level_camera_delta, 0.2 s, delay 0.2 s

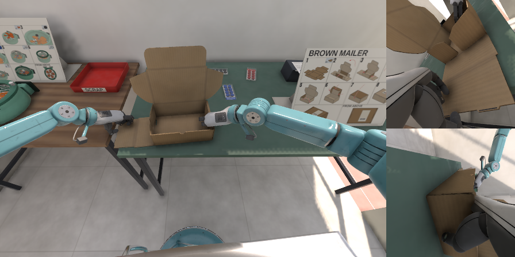R 68 488 412, -14 78 61, -99 -6 -15, 4, tips 14 39 122, 21 58 123, 5 58 124. L -303 518 395, 4 98 17, -81 14 -58, 24, tips 15 -19 106, 17 -73 106, 6 -43 74. Base. Camera 513, 0 80 61, 100 0 0

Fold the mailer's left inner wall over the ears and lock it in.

R502515499502499500496t504524488i499490496m500492496 L506489501500500500500t502499500i500498502m500500500 B500500500
